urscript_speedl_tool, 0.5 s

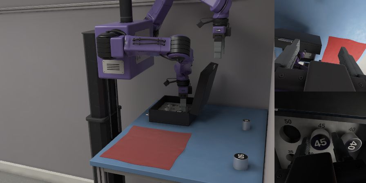R 218 555 1542, 0 100 0, -13 0 -99, 53. L 355 244 1363, 0 100 0, -37 0 -93, 94. Base. Camera 608, -1 28 96, 100 5 0

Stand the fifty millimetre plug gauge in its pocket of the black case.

speedl(in_tool([-0.007, 0.157, -0.128, 0.00, 0.00, 0.16]), a=5) # right
rq_move(103) # right
speedl(in_tool([0.000, 0.000, 0.000, 0.00, 0.00, 0.00]), a=5) # left
rq_move(0) # left
set_base([0.000, 0.000, 0.000])
